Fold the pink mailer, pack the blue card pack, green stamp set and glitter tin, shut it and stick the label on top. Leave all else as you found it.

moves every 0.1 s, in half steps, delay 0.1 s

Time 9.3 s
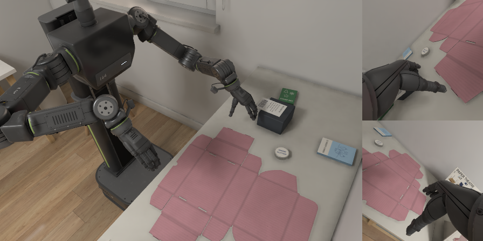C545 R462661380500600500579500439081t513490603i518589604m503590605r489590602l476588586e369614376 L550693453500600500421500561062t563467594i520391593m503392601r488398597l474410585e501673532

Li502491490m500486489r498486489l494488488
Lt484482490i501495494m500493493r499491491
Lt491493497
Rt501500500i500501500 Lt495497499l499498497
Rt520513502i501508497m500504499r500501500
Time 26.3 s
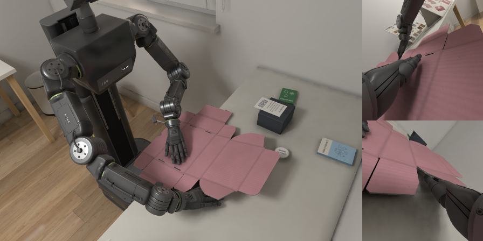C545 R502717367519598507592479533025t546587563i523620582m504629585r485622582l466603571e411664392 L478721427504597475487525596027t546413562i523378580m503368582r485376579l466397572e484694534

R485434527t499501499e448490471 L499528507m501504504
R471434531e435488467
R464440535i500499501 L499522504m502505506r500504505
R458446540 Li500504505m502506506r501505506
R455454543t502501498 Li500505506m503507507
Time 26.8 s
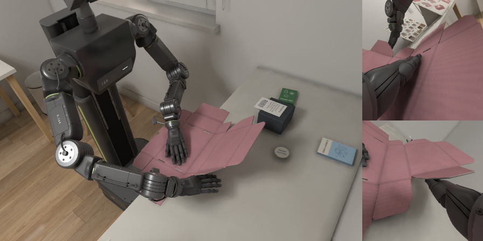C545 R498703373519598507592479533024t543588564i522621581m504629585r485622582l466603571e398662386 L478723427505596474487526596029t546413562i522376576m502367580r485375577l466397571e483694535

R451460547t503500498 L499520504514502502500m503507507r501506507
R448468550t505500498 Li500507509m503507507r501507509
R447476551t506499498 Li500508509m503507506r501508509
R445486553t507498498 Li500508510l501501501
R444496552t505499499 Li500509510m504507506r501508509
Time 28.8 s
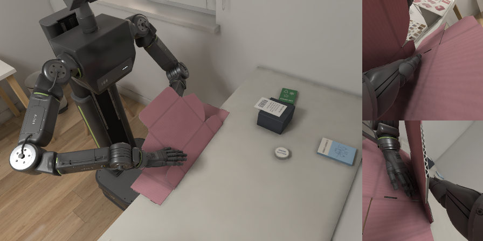C545 R474699395519598508592479533025t548586562i522620582m504629585r485622582l466603571e373660383 L479722427505596474487527595026t546413562i522379580m504369583r485378581l467397571e484694535

R582490409 Lr502513513
R574510405 Li500514512m503513513r502513513
R557530400 Lr502513512
R537544395 Li500514512m503514513
R500540394 Lm503514513r502512511
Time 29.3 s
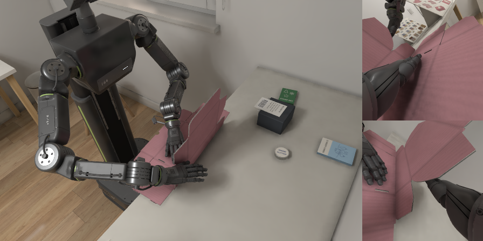C545 R490700374519598508592479534025t548586562i522620582m504629585r485622582l466603571e393662385 L479722427505596473487527595025t546413562i523380581m504370584r485378582l467397571e484694535

R464530398t499501500 Li500514512m503514513r502512511
R429508412 Li499514513m503514513
R407492427e443484482
R394478453 Lm503514514
R387476480 Li499514512m502515514
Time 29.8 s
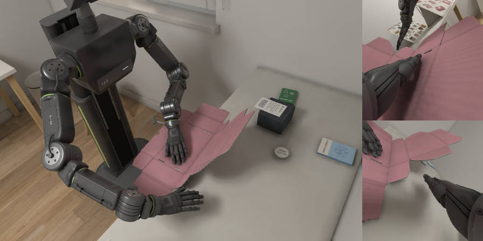C545 R479703354520598507592479533025t547587563i522620582m504629585r485622582l466603571e388660383 L479722427505596473487527595025t546413562i523380582m504370584r485379582l467397571e484694535

R389484517
R393494548
R396502570 Li500513512
R402506576
R431504556 Lm503516514r502511510
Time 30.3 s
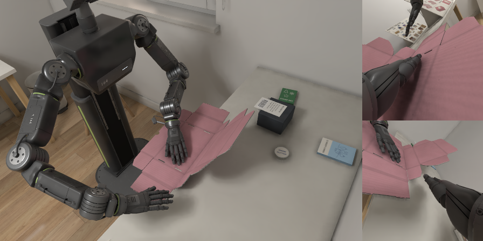C545 R454701360520598506592479533025t547587563i522620582m504629585r485622582l466603571e359655383 L479722427505596473487527595025t546413562i522380582m503370585r485379582l467397571e484694535

R466502531
hold
Li500513511
Lm503516515
hold
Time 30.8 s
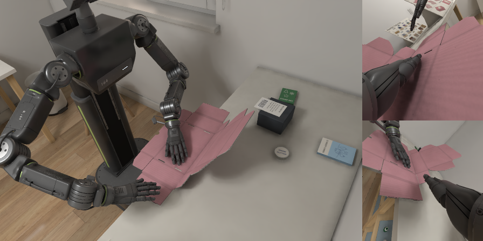C545 R448701365519598507592479533025t547587563i522620582m504629585r485622582l466603571e354653384 L479722427505596473487527595025t546413562i522380582m504371585r485379583l467397571e484694535

Lm503517515
R501500501 Li500512511m503517515
R503502500 Lr502510509
Lm503517515
hold
Lm503518515
hold
Li500512511
Re499492499 L497530509m503518516r502509509
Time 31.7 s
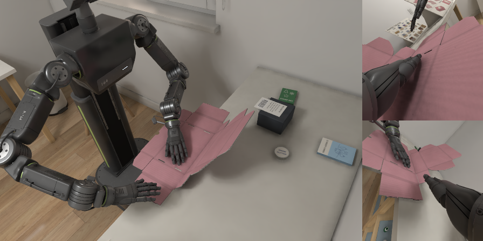C545 R448702365519598507592479533025t547587563i522620582m504629585r485622582l466603571e354653384 L479722427505596473487527595025t546413562i522380582m504371585r485379582l467397571e484694535

R500500503e499488499 Le507488490
Re501486501 Le503480491
Re503484503 L497530509i500512511m503519516e500474492
R500502500e504482504 Lm503519516e494468492
Re506478505 Le494464492
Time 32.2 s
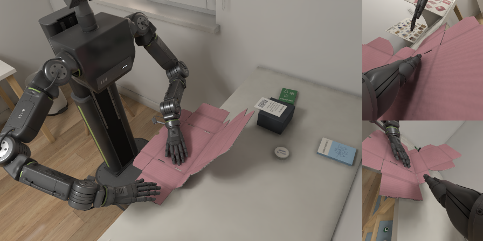C545 R448702365519598507592479533025t547587563i522620582m504629585r485622582l466603571e355650384 L479722427505596473487527595025t546413562i523380582m504370585r485379582l467397571e483690535

Re507476507 Lm503519516e493460490
R501500501e509476505 Le491458489
Re510476507 Lm503520517e492458488
Re507478507 Li499511511e492460488
R501498501e507482507 Lr502509508e494466486
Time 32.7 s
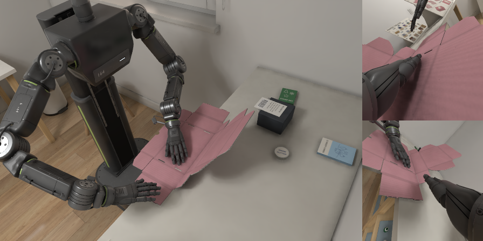C545 R448702365519598507592479533025t547587563i522620582m504629585r485622582l466603571e357645386 L479722427505596473487528595025t546413562i523380582m504371585r485379582l467397571e480682535

Re506484505 L497530509i499511510e497472486
L497528509i500510510r502508508e499480486
Lr502508508e504488487
hold
hold
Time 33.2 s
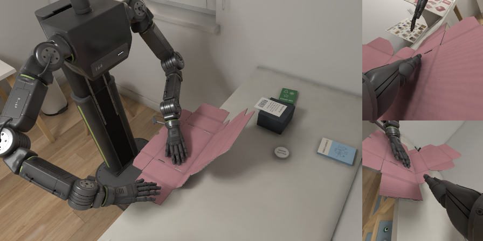C545 R448702365519598507592479533025t547587563i522620582m504629585r485622582l466603571e358643386 L479722427505596473487528595025t546413562i523380582m504371585r485379582l467397571e479678535

R477504539499502501500 L503508494511502502500i500510509m502521517r502508508
R455508578 L506486481506502503500
R437512606499502501500 L509472484504500501500i499508507
R433512613500502503500 L513468498506502500500i498505504
R435514614500502503500 L522472523510512501500i499497497m500513509r499496496
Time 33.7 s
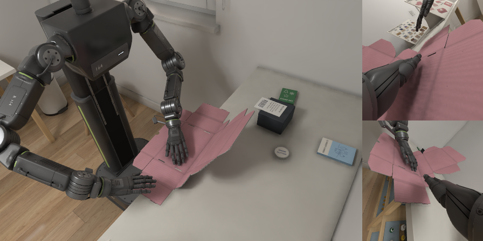C545 R440704378519598506593481532025t547587563i522620582m504629585r485622582l466603571e346635388 L480718424504596471487529595014t546413562i522388590m506383596r487386590l467397571e481677533

R435512617500502503500 L534478543513526498500i500494494m499503503r498494494
R435512617500504503500 L546482556518542498500i501493493m499496498r498493493
R436514613 L555482559521554498500i500495495m498492495
R442514604500502503500 L557484550521554498500i500497497m498486488
R450512592 L554486542518550498500i500498498m499486487r500499499
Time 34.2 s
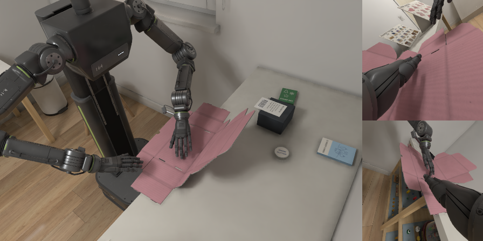C545 R426707402517599504594483530025t547587563i522620582m504629585r485622582l466603571e338623389 L488714434500598482513518597017t546413562i522381583m505384598r485379583l467397571e501661537

R458510595501500501500 L548492534517546499500
R469514607501500501500 L543504524517546499500m500495495
R482520620500504503500e460576555 L537518513514542499500
R500524620e459608576 L523524505508528500500
R514524614497504503500e469618586 L510526504504512498500
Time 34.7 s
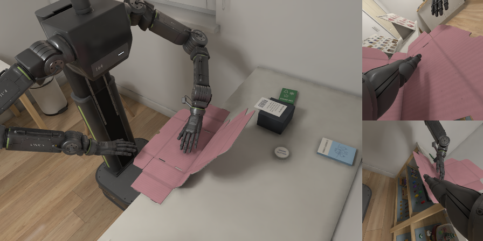C545 R419711425515599505595484529025t547587563i522620582m504629585r485622582l466603571e331633398 L498714440498600495546506589024t546413562i522380581m504371586r485378582l467397571e508652532

R521522598499502501500e487606578 L504526507504502498500
R518518577499502501500e497580562 L505528510506500497500
R512510546 L503530511507500496500m500502502
L503532511508500494500m499504505r500501501
Li500501502m499505506
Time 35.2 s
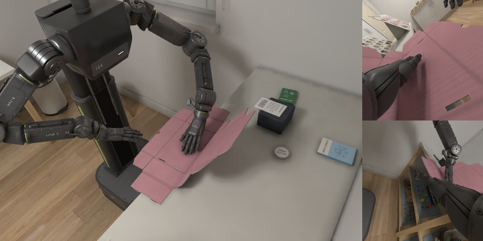C545 R422714443514599503595486527025t547587563i522620582m504629585r485622582l466603571e329649410 L499718441499600495549505587029t546413562i522376577m504365577r485375577l467397571e507654531

L502524507i500503504m500506509
L500520506511500497500i501505507m500508511r500504506
Li501505507m500510513r500506508
L500518503i501507509m500511514
Li501508510m500512516r500508510
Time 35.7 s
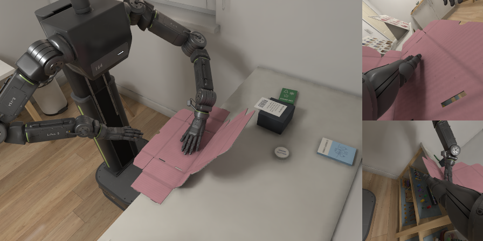C545 R422715443514599503595486527025t547587563i522620582m504629585r485622582l466603571e329649410 L500719441498600494549506587031t546413562i523374574m504363575r485373574l467397571e507654532

Li500508511m499514517r500509511
L500520506i500509511m499515517r500511512
Li500509511m499515517r500512513
Li500510512m499516518r500512513
R501502499 Li500511512m500516518r500512513
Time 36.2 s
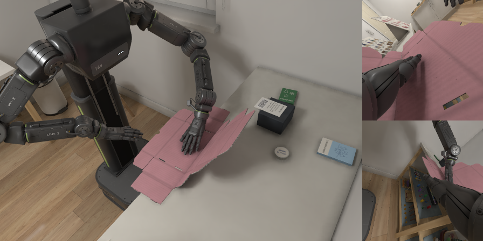C545 R422715443514599503595485527025t547587563i522620582m504629585r485622582l466603571e329649410 L499719440498600493549507587029t546413562i522376577m504366578r485375578l467397571e507654532

Lm500517518
Lm500517518
Li501511511m500518518r501512512
Li501511511m500519519r501512512
Li501512512m500520519r501512512
R518512501 L507526507i500513512m500521519r501513512
R538528500 L513524501515500495500m500521520
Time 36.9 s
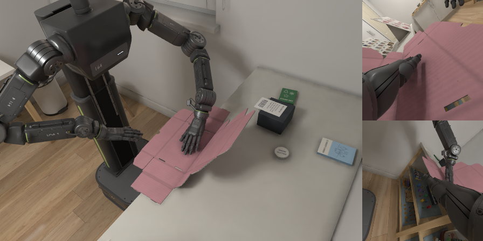C545 R422715443514599503595485527025t547587563i522620582m504629585r485622582l466603571e329650410 L499718440498600492549508587027t546413562i523378580m504368581r485377581l467397571e507654532

R544548500 L518522495m499522520
R534564496 L522522494m498522519
R535558486 L522522494515498495500i498511510m497522519r498511510
R544542473 Li497511510m496522518r497510509
R553514467 Lr496508508
